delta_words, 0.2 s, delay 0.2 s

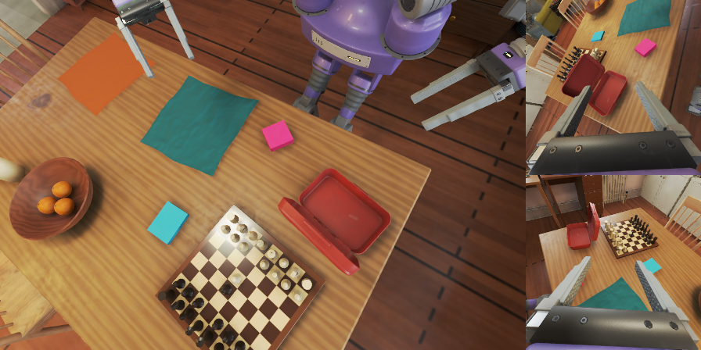R -249 377 400, 35 55 -76, -91 1 -41, 80. L 245 440 281, -79 60 -16, 12 40 91, 80. Camera 711, -13 93 35, 99 14 0

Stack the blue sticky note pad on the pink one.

R left 10 down 35 near 26 tipaway 1 ccw 11 tipleft 13 L left 35 down 20 near 6 tipnear 11 cw 13 tipright 4
